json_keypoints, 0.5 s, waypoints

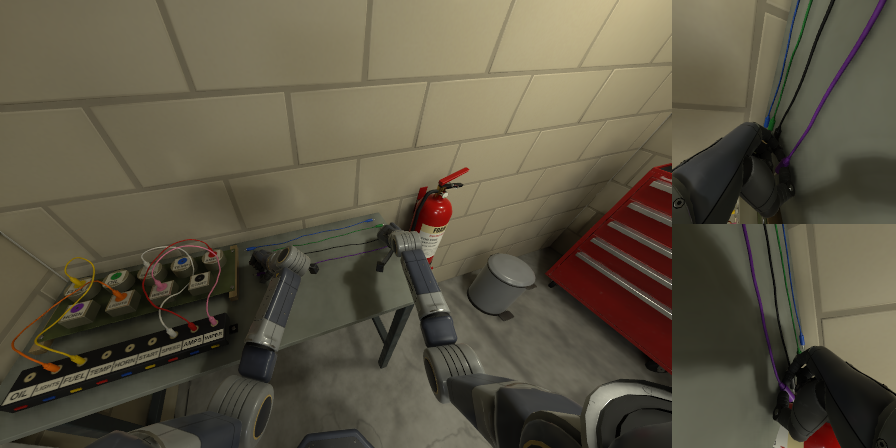R 693 -273 0, 34 -50 -79, 85 53 3, 1, tips 17 34 106, 19 57 107, 7 45 65, -10 42 58, -22 41 52. L 586 211 0, -11 60 -79, -97 -23 -4, 1, tips 17 -35 105, 19 -57 107, 6 -44 65, -10 -41 58, -21 -41 53. Base. Camera 117 -8 625, 75 -6 -66, -8 -100 0
{"right": {"points": [652.0, -212.7, 95.7, 684.2, -278.5, 0.0, 702.4, -267.2, 0.7], "thumb": [17.3, 34.5, 105.6], "index": [19.1, 57.0, 106.9], "middle": [6.7, 44.7, 64.7], "ring": [-9.6, 41.6, 57.8], "little": [-21.7, 41.4, 52.0]}, "left": {"points": [599.2, 138.9, 95.1, 575.6, 208.7, -0.1, 595.7, 213.5, 0.6], "thumb": [17.2, -34.7, 105.3], "index": [18.9, -57.3, 106.8], "middle": [6.0, -43.6, 64.9], "ring": [-9.8, -41.2, 58.0], "little": [-21.5, -40.7, 52.7]}, "base": [0.0, 0.0, 0.000]}

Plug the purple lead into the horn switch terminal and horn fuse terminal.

{"right": {"points": [640.7, -191.3, 111.9, 682.5, -272.6, 33.5, 699.8, -261.8, 34.2], "thumb": [17.8, 36.3, 104.5], "index": [19.5, 53.9, 105.9], "middle": [6.7, 44.8, 64.6], "ring": [-9.8, 41.0, 58.5], "little": [-21.1, 40.7, 52.5]}, "left": {"points": [605.7, 118.4, 109.4, 577.6, 206.2, 31.9, 597.0, 210.9, 32.7], "thumb": [17.5, -36.9, 104.6], "index": [19.3, -54.4, 105.7], "middle": [6.0, -44.4, 64.5], "ring": [-9.9, -41.3, 57.9], "little": [-21.5, -41.5, 52.1]}}
